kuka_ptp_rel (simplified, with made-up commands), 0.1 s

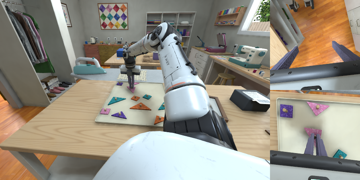R joints -33 125 -16 58 -42 61 45, 393 -734 39, 4 -20 -98, -98 -20 0, 8. L joints 146 8 -140 44 151 -111 21, 492 182 362, 0 0 -100, 0 100 0, 128. Torso joints 401. Base. Head -68 30. Camera 104 -84 418, 32 -80 -50, -93 -37 0

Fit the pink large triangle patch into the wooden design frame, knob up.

R: PTP_REL {A1 2.94, A2 0.05, A3 -1.88, A4 0.96, A5 -0.50, A6 0.64, A7 -0.36}
R: GRIP(6.5)
L: PTP_REL {A1 -0.04, A2 -0.08, A3 0.01, A4 -0.10, A5 0.01, A6 -0.04, A7 0.01}
